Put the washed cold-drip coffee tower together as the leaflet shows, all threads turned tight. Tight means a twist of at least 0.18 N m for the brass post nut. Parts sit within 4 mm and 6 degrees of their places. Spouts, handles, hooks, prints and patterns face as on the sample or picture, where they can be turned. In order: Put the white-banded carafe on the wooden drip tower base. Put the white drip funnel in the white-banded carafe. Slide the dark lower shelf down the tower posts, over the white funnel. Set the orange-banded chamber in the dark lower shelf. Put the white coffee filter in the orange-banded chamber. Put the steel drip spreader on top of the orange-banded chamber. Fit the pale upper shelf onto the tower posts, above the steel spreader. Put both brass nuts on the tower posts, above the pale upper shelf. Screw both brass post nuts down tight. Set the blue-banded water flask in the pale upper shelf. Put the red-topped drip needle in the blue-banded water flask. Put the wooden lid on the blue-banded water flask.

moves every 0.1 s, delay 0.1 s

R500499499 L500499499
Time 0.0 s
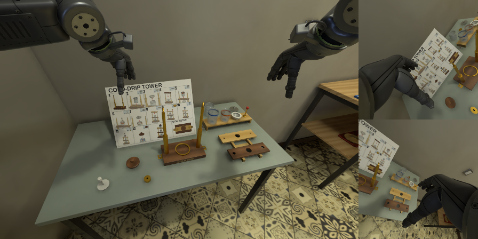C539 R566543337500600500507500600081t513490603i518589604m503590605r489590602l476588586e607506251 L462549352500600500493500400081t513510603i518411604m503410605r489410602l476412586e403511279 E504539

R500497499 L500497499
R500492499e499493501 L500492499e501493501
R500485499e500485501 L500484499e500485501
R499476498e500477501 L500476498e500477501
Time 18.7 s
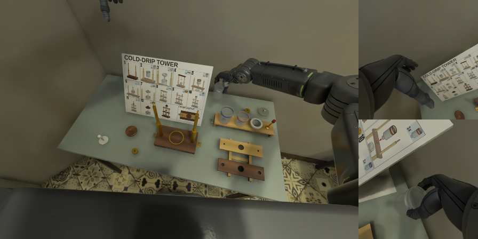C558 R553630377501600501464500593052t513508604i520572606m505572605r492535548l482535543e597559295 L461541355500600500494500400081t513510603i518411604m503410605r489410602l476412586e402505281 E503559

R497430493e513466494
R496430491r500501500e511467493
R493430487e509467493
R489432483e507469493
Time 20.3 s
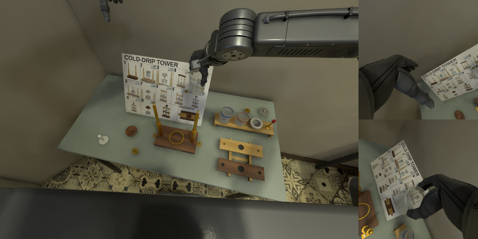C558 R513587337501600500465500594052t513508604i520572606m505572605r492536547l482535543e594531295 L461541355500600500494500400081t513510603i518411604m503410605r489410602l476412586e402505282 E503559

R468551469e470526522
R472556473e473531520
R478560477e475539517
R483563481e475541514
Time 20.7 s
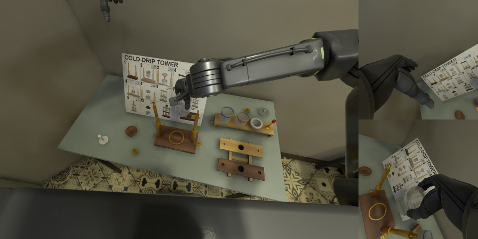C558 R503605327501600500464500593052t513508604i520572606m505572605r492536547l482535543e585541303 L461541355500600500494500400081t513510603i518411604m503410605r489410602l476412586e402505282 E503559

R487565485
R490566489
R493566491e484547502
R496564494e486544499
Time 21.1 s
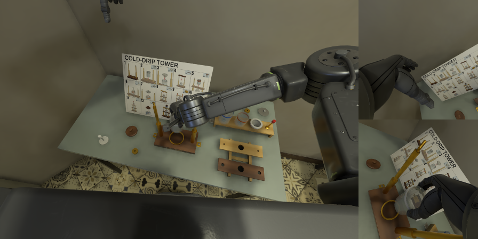C558 R499629323500600500465500594052t513508604i520572606m505572605r492536547l482535543e578557305 L461542355500600500494500400081t513510603i518411604m503410605r489410602l476412586e402505282 E503558

R498556496t502518498i499493500e489538497
R500543497e492530496
R501528498e495519497
hold
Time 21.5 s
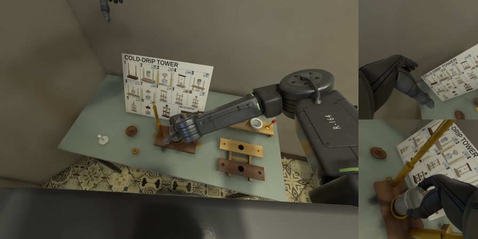C558 R498646322500600500464500593052t514508605i520572606m505572605r492536547l482535543e574568304 L461541355500600500494500400081t513510603i518411604m503410605r489410602l476412586e402505281 E503559

hold
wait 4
R501499500
Rt500517498
hold
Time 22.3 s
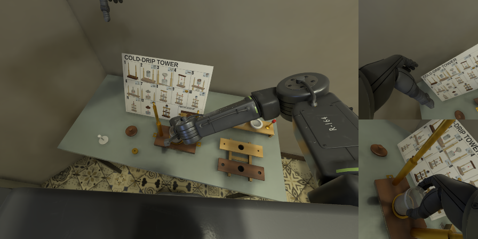C558 R498647323500600500464500593052t514508605i520572606m505572605r492536547l482535543e574568304 L461541355500600500494500400081t513510603i518411604m503410605r489410602l476412586e402505282 E503559

hold
R502501500501500499500
R503502500
R502504499
R501505499
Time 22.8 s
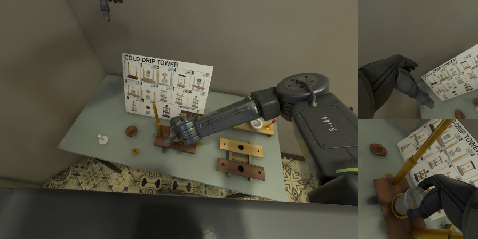C558 R498647323501600501464500593052t514508605i520572606m505572605r492536547l482535543e574569304 L461541355500600500494500400081t513510603i518411604m503410605r489410602l476412586e402505282 E503559

R501505499
R501505499
hold
hold
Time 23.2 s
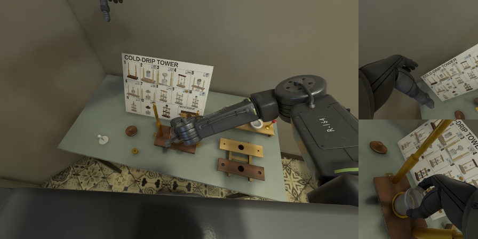C558 R499649323501600501464500593052t513508605i520572606m505572605r492536547l482535543e574570304 L461541355500600500494500400081t513510603i518411604m503410605r489410602l476412586e402505282 E503559

Rt499518498
hold
hold
R501499499
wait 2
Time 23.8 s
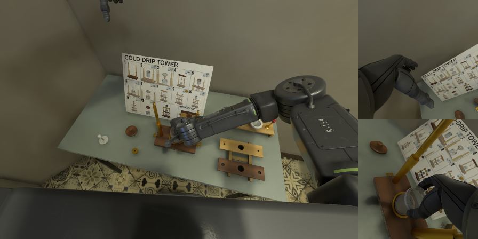C558 R499649323501600501464500593052t513508605i520572606m505572605r492536547l482535543e574570304 L461541355500600500494500400081t513510603i518411604m503410605r489410602l476412586e402505282 E503559

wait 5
R500501499t500512499i499495500m500493499
Rt500504500i500498500m500498500
R501501499t500499500i500501500m500501500
R501501499t500499500i500502500m500502500
Rt500498500i500502500m500502500
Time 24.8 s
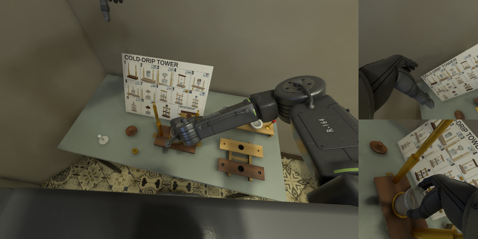C558 R499649323501600501464500593055t513506604i520574606m505574605r492536547l482535543e574570304 L461541355500600500494500400081t513510603i518411604m503410605r489410602l476412586e402505282 E503559

Rt500498500i500503500m500502500
R500494499t500492500i500506500m500506500r500500501l500500501
R500486499t500490500i500509500m500508500l500499503
R500472499t500492500i500506500r500499505l501497504
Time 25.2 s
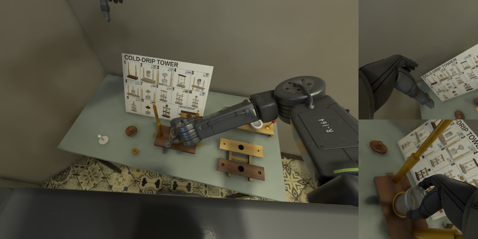C558 R499649323501600501464500593064t512502605i520578606m505578605r492536548l481535543e574570304 L461541355500600500494500400081t513510603i518411604m503410605r489410602l476412586e402505282 E503559

R501460500r500499504l501498504e505472505
R500448501l500500502
R499440503r500500502l500500501
R499435506l500500501e507458502
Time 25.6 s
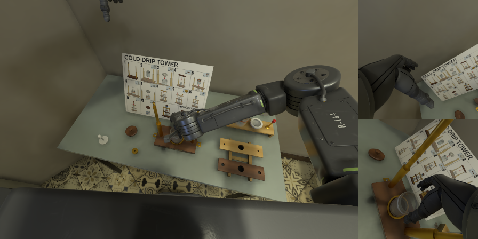C558 R498634323501600501464500593075t512496605i520583606m505583605r492535552l482533547e577559305 L461541355500600500494500400081t513510603i518411604m503410605r489410602l476412586e402505282 E503559

R499435511r500500502l501499502e507455500 Le501498502
R502439518e507456498
R508447525r500500502
R521463530l500500501
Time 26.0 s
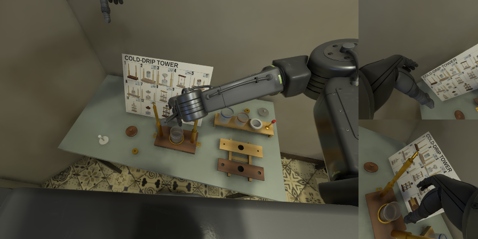C558 R498613328501600501464500593075t512496605i520583606m505583605r492534554l482532549e580545305 L461542355500600500494500400081t513510603i518411604m503410605r489410602l476412586e402505282 E503558

R535479531
R550495527r500499501
R559504521e547502475
R564509514e547503471
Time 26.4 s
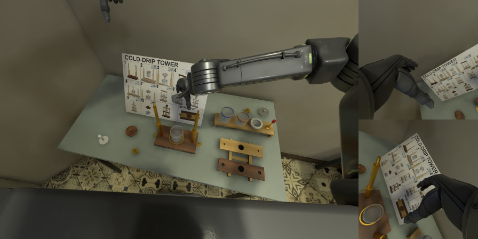C558 R514607339501600500464500593075t512496605i520583606m505583605r492534555l482532550e593542298 L461541355500600500494500400081t513510603i518411604m503410605r489410602l476412586e402505281 E503559

R566511508e546502467
R566512504500500500500
R566513501
R566514499
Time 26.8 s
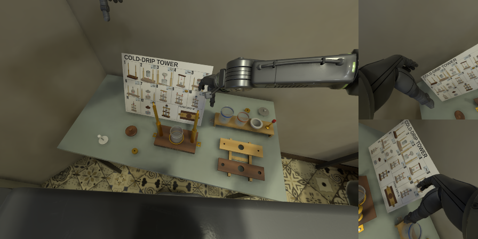C558 R536610342501600500464500593075t512496605i520583606m505583605r492534556l482532550e608543286 L461541355500600500494500400081t513510603i518411604m503410605r489410602l476412586e402505281 E503559

R566516498
R565518497e529507461
R564519497500500500500e523505465
R563521497
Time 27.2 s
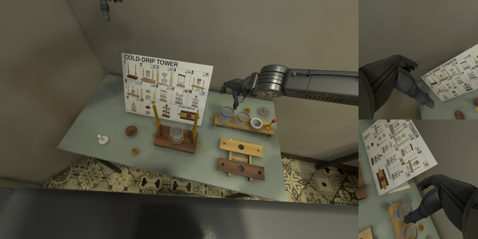C558 R559617341500600500464500593075t512496605i520583606m505583605r492534556l482532550e619546272 L461541355500600500494500400081t513510603i518411604m503410605r489410602l476412586e402505282 E503559

R562524496
R560528495e513513472
R558532495e510514477
R554538495e506514485
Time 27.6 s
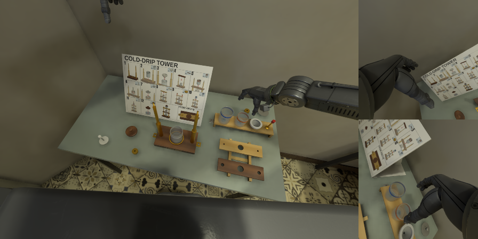C558 R580626340500600500464500593075t512496605i520583606m505583605r492534556l482532550e624550261 L461541355500600500494500400081t513510603i518411604m503410605r489410602l476412586e402505282 E503559

R548543495e502516493
R538548496e498518503
R528550497e495522508
R517543497e494521510
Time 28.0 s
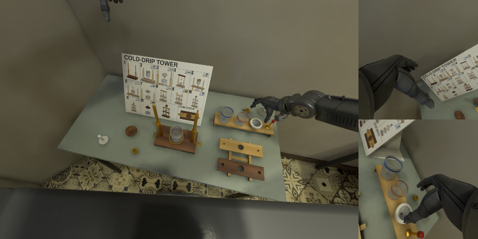C558 R593640339500600500464500593075t512496605i520583606m505583605r492534556l482532550e624555261 L461541355500600500494500400081t513510603i518411604m503410605r489410602l476412586e402505282 E503559

R508533498
R502519498
hold
hold
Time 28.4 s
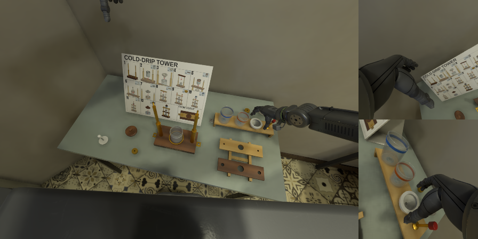C558 R596651338500600500464500593075t512496605i520583606m505583605r492534556l482532550e623560263 L461541355500600500494500400081t513510603i518411604m503410605r489410602l476412586e402505282 E503559

hold
hold
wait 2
R498499499
hold
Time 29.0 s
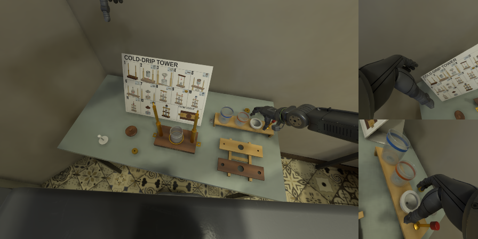C558 R596652338500600500464500593075t512496605i520583606m505583605r492534556l482532550e623560263 L461541355500600500494500400081t513510603i518411604m503410605r489410602l476412586e402505282 E503559

R498499499
hold
hold
hold
R499505499t500505500i500496500m500494500
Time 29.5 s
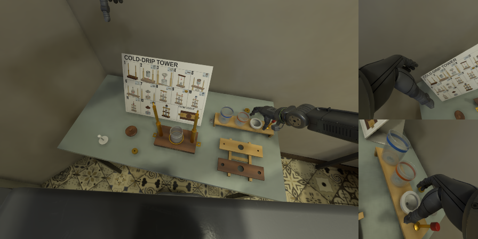C558 R596652338500600500464500593074t512496605i520583606m505583605r492534556l482532550e623560263 L461541355500600500494500400081t513510603i518411604m503410605r489410602l476412586e402505282 E503559

R499511499t500511500i500490500m500489500
R499513499t500511500i500490500m500488500
R499511499t500510500i500490500m500488500
Rt500509500i500491500m500495500
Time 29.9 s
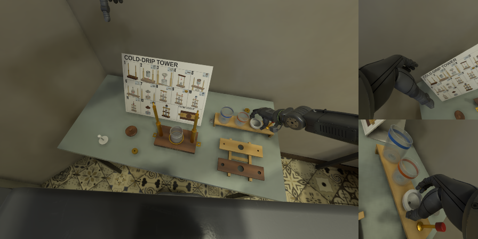C558 R596655338500600500464500593054t513505605i520572606m505572605r492534556l482532550e622562264 L461541355500600500494500400081t513510603i518411604m503410605r489410602l476412586e402505282 E503559

Rt500503500i500501500m500499500
Rt500509500i499500500m500497499r500500498l500501499
Rt501515499i499498500m500493499l501500498
R500501499t501516499i499495500r500500497
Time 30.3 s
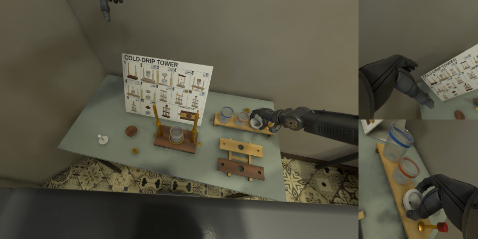C558 R596656338500600500464500593053t513506605i520572606m505572605r492534554l482533549e622562265 L461541355500600500494500400081t513510603i518411604m503410605r489410602l476412586e402505282 E503559

Ri500494500m500491499l501500498
Rt500515499r500500498l500500498
Rr500500498l500500498
R499495499r500500498l500500498
R499486499
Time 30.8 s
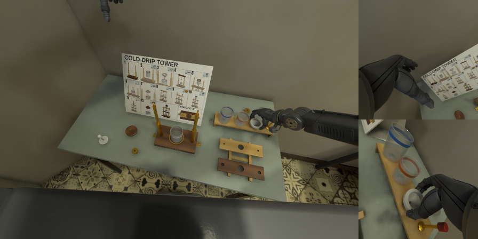C558 R596656339500600500464500593052t513507605i520571606m505571605r492533551l483533546e622562265 L461541356500600500494500400081t513510603i518411604m503410605r489410602l476412586e402505282 E503559

R498471499r500500498l500501498
R495454499
R487444498
R477440499r499501498l500501499
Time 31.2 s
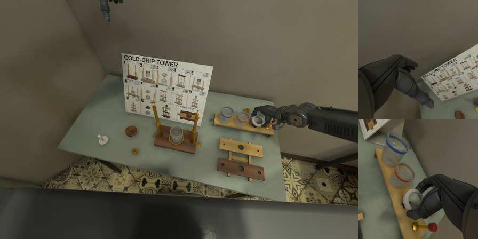C558 R595643338501600500464500593052t513507605i520571606m505572605r492533549l482534544e625557259 L461541355500600500494500400081t513510603i518411604m503410605r489410602l476412586e402505282 E503559

R465443499
R455449499
R448456499e497489511
R443464499e493490520
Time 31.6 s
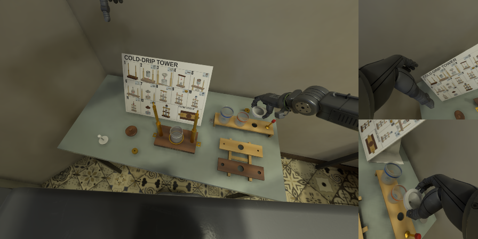C558 R581625339501600500464500593052t513507605i520571606m505572605r491534548l482534543e626553258 L461541356500600500494500400081t513510603i518411604m503410605r489410602l476412586e402505282 E503559

R439470499500500501500e489491528
R436476498r500501499l500501499
R434481497
R433485497
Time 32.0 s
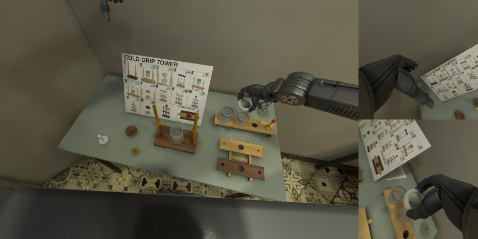C558 R562616339500600500464500593052t513507605i520571606m505572605r491535547l482535543e622550268 L461541355500600500494500400081t513510603i518411604m503410605r489410602l476412586e402505282 E503559

R432489496
R432492496
R432495495e461500547
R432498494e456501546
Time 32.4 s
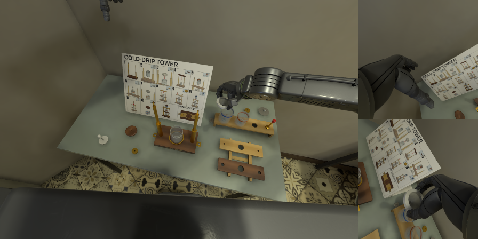C558 R539613338500600500464500593052t513507605i520571606m505572605r491535547l482535543e611551283 L461541355500600500494500400081t513510603i518411604m503410605r489410602l476412586e402505282 E503559

R432500492
R432503490
R434508487
R437514482
